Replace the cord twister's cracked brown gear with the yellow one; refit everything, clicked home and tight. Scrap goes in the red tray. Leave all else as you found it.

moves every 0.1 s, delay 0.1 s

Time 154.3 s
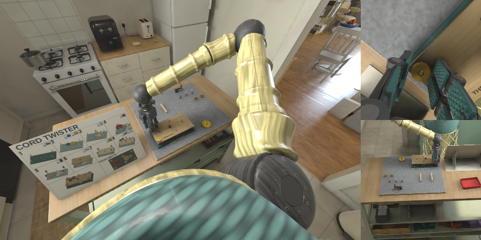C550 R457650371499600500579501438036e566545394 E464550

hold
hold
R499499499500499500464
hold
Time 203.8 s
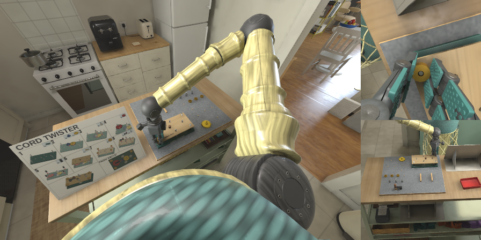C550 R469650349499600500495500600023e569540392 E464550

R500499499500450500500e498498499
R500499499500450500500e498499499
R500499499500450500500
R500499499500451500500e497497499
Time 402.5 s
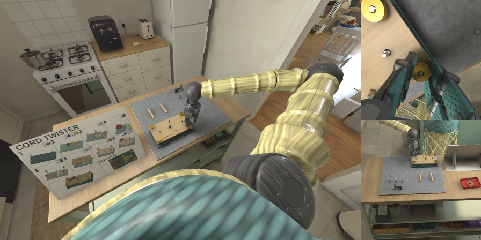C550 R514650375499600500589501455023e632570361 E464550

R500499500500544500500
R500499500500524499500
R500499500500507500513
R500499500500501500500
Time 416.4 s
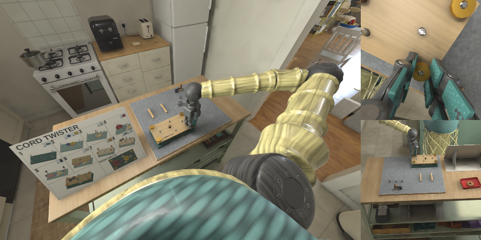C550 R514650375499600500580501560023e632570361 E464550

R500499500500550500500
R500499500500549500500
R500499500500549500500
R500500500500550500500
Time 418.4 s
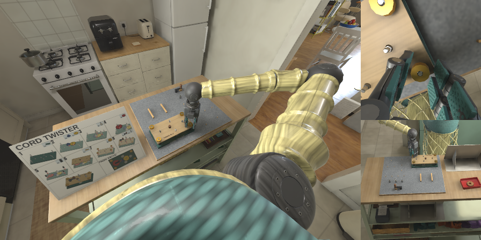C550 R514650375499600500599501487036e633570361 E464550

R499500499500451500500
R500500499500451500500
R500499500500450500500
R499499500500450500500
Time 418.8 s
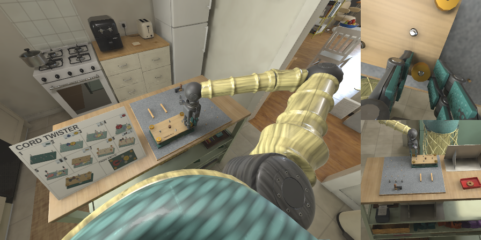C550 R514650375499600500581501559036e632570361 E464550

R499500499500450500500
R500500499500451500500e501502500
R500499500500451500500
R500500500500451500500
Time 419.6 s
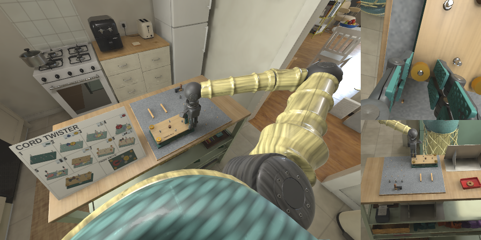C550 R514650375500600501446499584036e632569361 E464550

R499500500500451500500
R499499500500450500500e502503500
R500499499500450500500
R500500499500451500500
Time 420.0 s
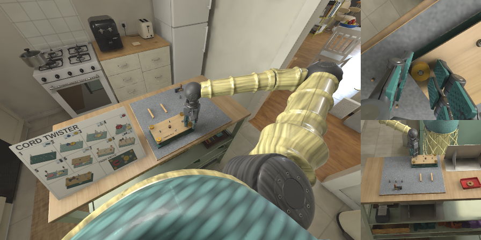C550 R514650375500600500403499523036e632569362 E464550

R499500500500451500500
R499500500500450500500
R500499500500450500500
R500499499500452500500
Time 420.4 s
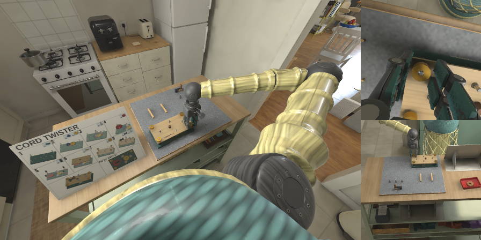C550 R514650375500600501414500450036e632569362 E464550

R500500499500466500500
R499500499500486500500
R499500500500497500500
hold
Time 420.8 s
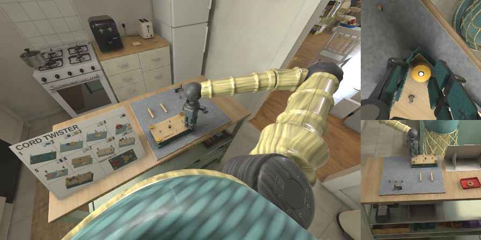C550 R514650375499600501448500415036e632569361 E464550

R500499499500500500464
R500499499
hold
hold
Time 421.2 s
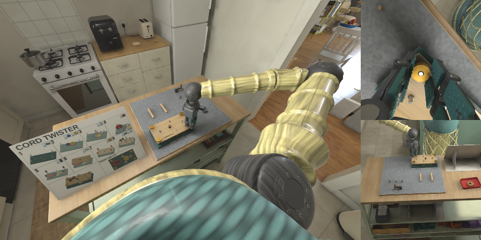C550 R514650375499600501448500414024e632569361 E464550

R500500500500501500500
R500500500500516500500
R500500500500537500500
R500500500500548500500
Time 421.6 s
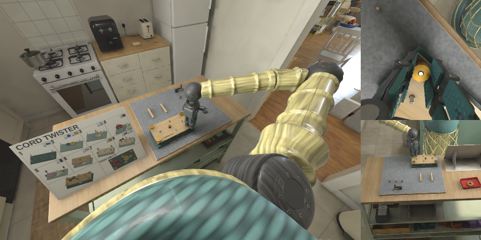C550 R514650375499600501440500420023e632569361 E464550

R500500500500550500500
R500500500500550500500
R500500500500551500500e500503500
R500500500500551500500
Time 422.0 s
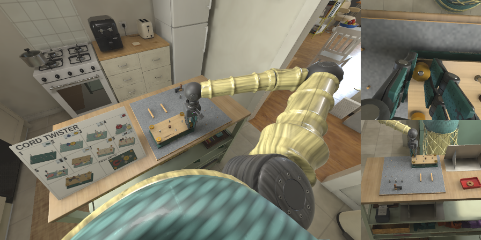C550 R514650375499600500402499482023e632569362 E464550

R500500500500551500500
R500500500500550500500
R500500500500550500500
R500500500500551500500
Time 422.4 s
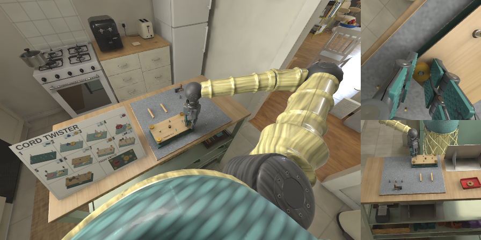C550 R514650375499600500417499556023e632569361 E464550

R500499500500551499500
R500499500500551499500
R500499500500551500500
R500500500500551500500e501505500
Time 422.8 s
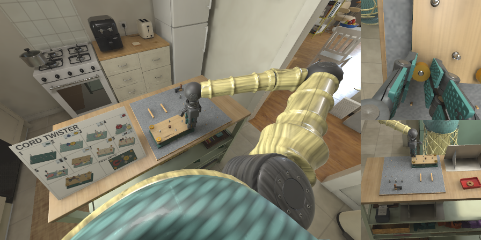C550 R514650375499600500480500598023e632569361 E464550

R500500500500551500500
R500499500500551500500
R500499500500550500500
R500499500500551500500
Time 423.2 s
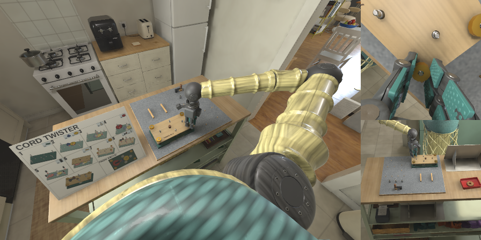C550 R514651375499600500555500584023e632570361 E464550

R500499500500551500500
R500499500500550500500
R500499500500551500500
R500499500500551500500
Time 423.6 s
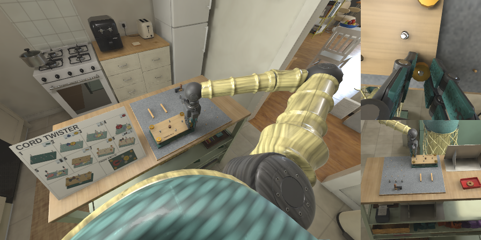C550 R514651375499600500598501522023e632570361 E464550

R500499500500551500500
R500499500500551500500
R500499500500540500500
R500499500500520500500
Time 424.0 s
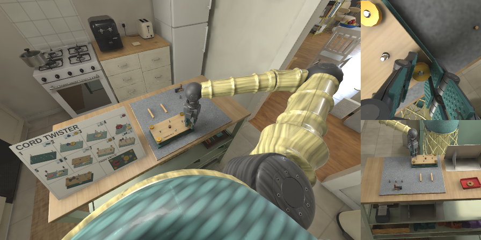C550 R514651375499600501585501448023e632570361 E464550

hold
hold
R500499500500503500515
hold
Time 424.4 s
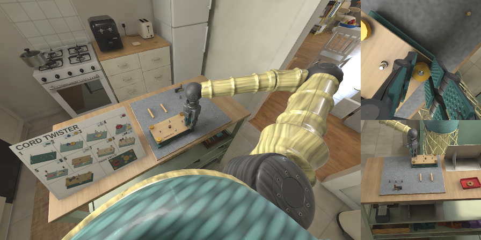C550 R514651375499600500576501435024e632570361 E464550

hold
R499500499
hold
hold
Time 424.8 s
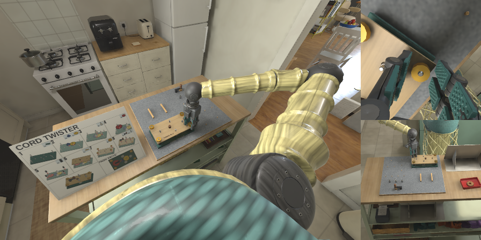C550 R514650375499600500575501434039e632570361 E464550

hold
R500489500500499500500
R499479503500497500491
R497477514500485500500
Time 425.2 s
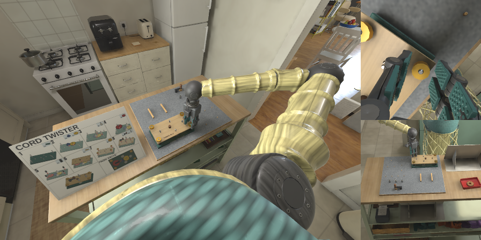C550 R514647375498600500575501434040e633570361 E464550

R494482527500471499500
R492490537500462499500e487494512
R491498541500458500500
R492502542500456500500
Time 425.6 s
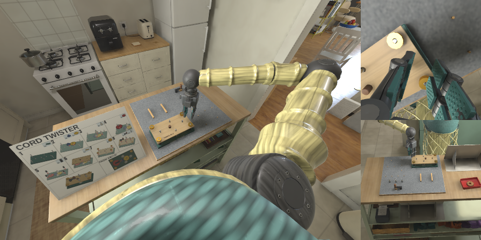C550 R512641388499600500597501475030e630567363 E464550

R492503542501455500500
R491505541501456500500
R491506541501456500500
R492507541500457501500e482495513
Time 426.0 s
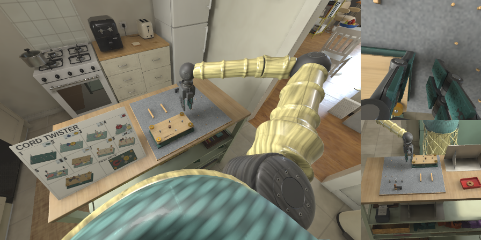C550 R509643407499600500591501541030e623564370 E464550

R492506541500458501500e482498513
R492505540501458500500
R492505539502458500500
R492505540501458501500
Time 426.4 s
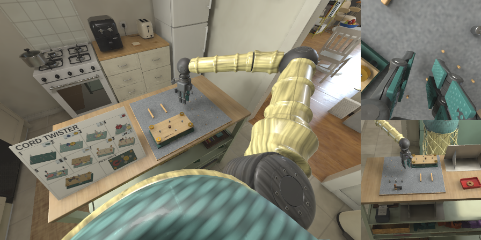C550 R505646425499600499548501588030e614561376 E464550

R492505539501458500500e478498513
R492505540501458500500e477500513
R492505539501459500500e476500513
R492503534501464501500e479501511
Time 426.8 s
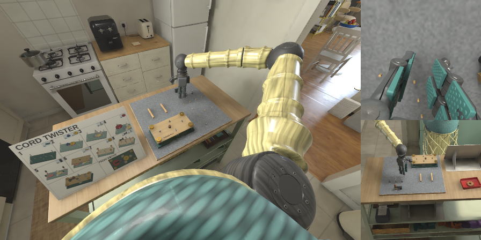C550 R502648443499600499486501599030e604560382 E464550

R494503527501471501500e484501508
R497502516501481500500e490502505
R499501506e496501502
hold
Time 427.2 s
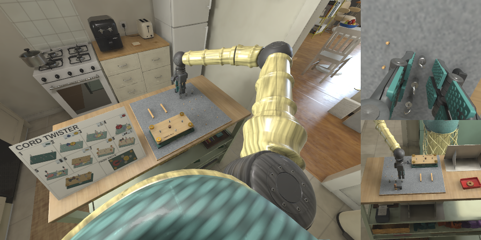C550 R500650453499600499451500587031e596561386 E464550

hold
hold
hold
hold
R500498499
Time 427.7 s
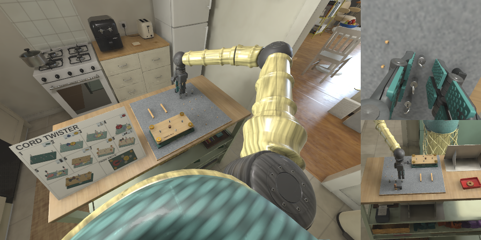C550 R500650453499600500451500587031e596561386 E464550

hold
hold
hold
R499509499
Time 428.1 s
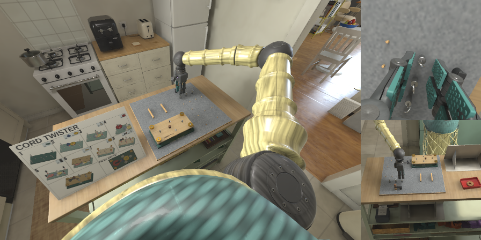C550 R500649453499600500451500587031e596561386 E464550

R498519499
R498525499
R499526499
R500521499
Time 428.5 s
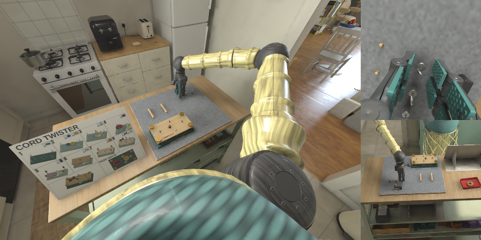C550 R500658453500600500451500587031e594562387 E464550

R500513500
R500507499
R500502499
hold
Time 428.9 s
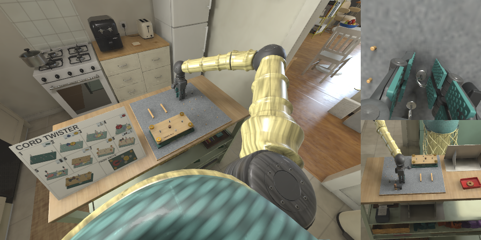C550 R500663453499600500451500587031e593564388 E464550

R500499500501500500470
hold
hold
hold
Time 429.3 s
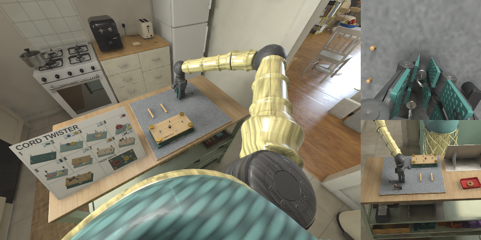C550 R500663453499600501451499587011e593564388 E464550

hold
hold
R499489499e504499498
R499478499e506497497
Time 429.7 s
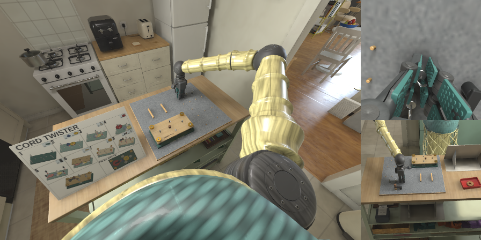C550 R500663453499600501451499587010e593564388 E464550

R500471498
R499470495499502500500
R500472485499509500500
R501476473500517500500
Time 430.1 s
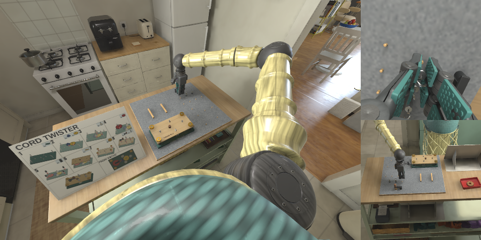C550 R500651452499600500454499589010e596561386 E464550

R502483460500524500500e522499489
R501489452499529500500
R501494448499533500500
R501495447499534500500
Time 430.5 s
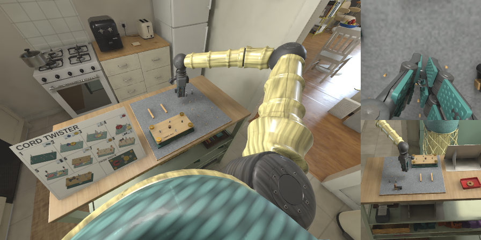C550 R501645434499600501491499600010e605560381 E464550

R502496446499534500500
R502496446499534499500e516505490
R502497446498534499500e514507491
R501498447499533500500
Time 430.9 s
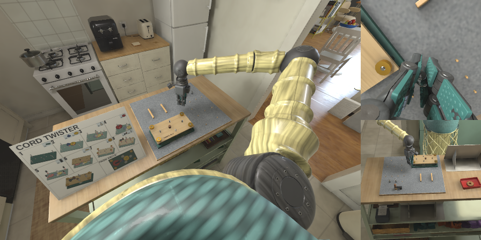C550 R501643411499600501542499591010e614560376 E464550

R501497447499533500500
R501497448499533500500
R501498457499527500500
R501499469499519500500
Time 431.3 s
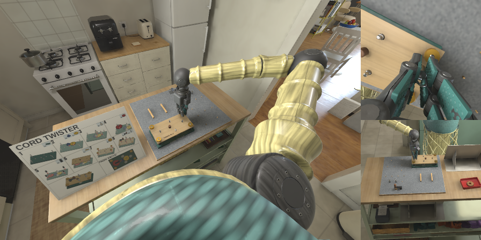C550 R502642388499600501580500560010e619562372 E464550

R500500483499511500500
hold
hold
hold
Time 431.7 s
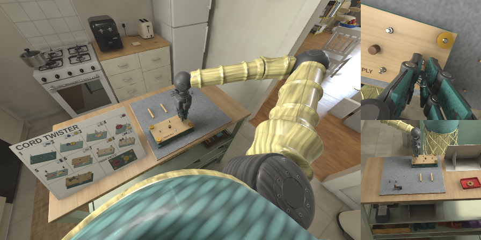C550 R502642382499600500587501549010e621562371 E464550

R500505500
R500510500
R499511500
R499509500
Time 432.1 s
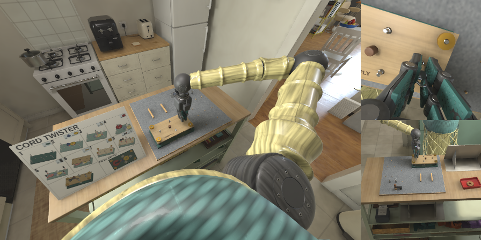C550 R502645382499600500587501549010e620563371 E464550

R500509500
R500508499
R500504499
hold
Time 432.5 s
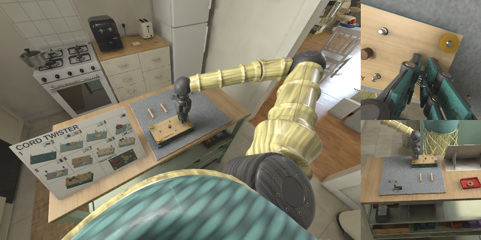C550 R502648382499600500587501549010e620563372 E464550

hold
R499503499
R499507500
R500509500e499505501
R500510500
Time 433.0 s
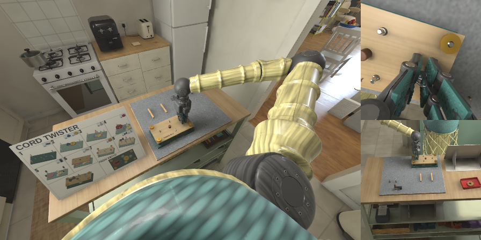C550 R502649382499600500587501549010e619563372 E464550

R500510500
hold
hold
R500507500
R500503500
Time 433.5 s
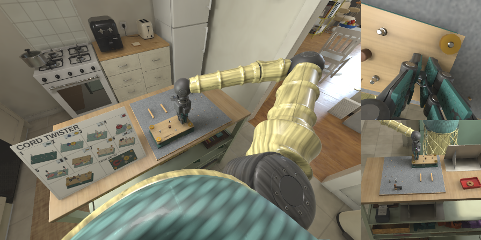C549 R502650383499600501587501549010e619564373 E464550

R500500500
R500497500
R500496499
R500497499
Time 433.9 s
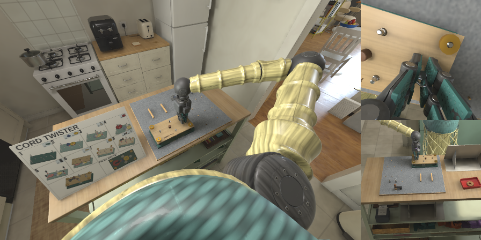C550 R502649382499600500587501549010e620564372 E464550

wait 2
R500499499
R500500499500500500520
R500501499
hold
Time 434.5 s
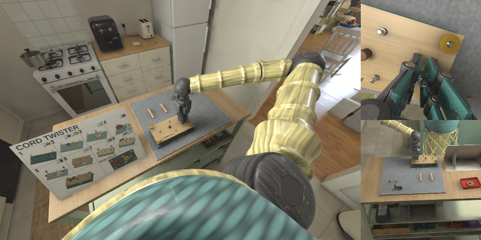C550 R502649382499600500587501549014e620564372 E464550

R499500500
hold
hold
hold
R500490499
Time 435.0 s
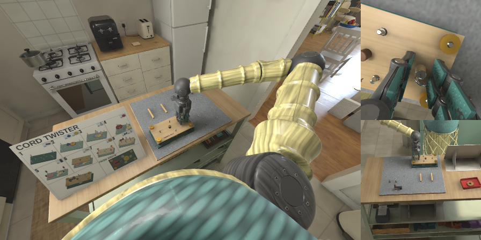C550 R502650382499600500587501549030e620564372 E464550

R500479499
R500473499
R499472502500499500500
R501474512500493499500
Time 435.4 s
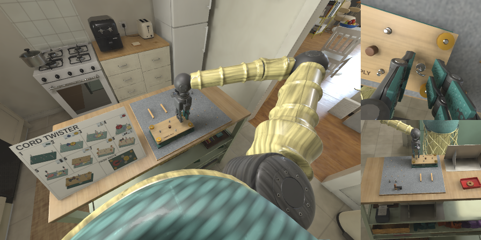C550 R502642382499600500587501549030e621563371 E464550

R503480524500486499500
R504489537499478500500
R505497547500473500500e498503502
R505504550500471500500
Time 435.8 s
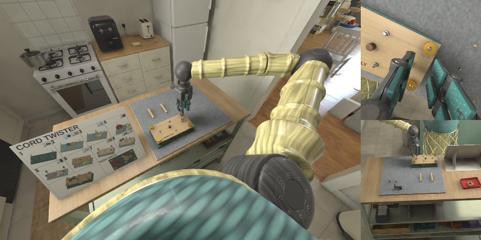C550 R504633393499600500575501566030e622561370 E464550

R505510550500470500500
R505512550501471500500
R505513549501471500500
R505513548501471500500
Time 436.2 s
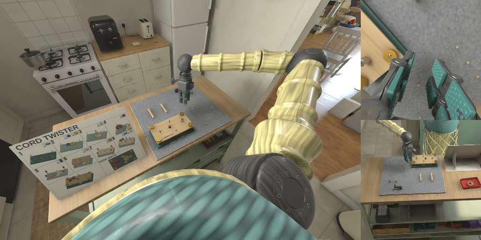C550 R506636415499600499539501592030e618561373 E464550

R506514549502471500500
R505515549502472501500
R505515549501472500500e483502511
R505514549501471500500e481504512
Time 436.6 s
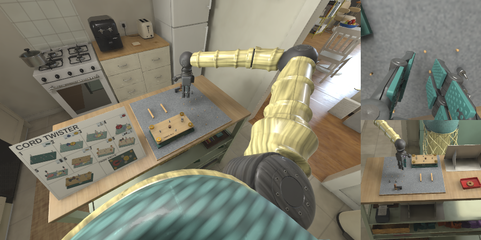C550 R509643437499600499497501600030e612560377 E464550

R505513547501472500500e480504512
R504511538502478500500
R503508526502484500500
R501503513501491500500
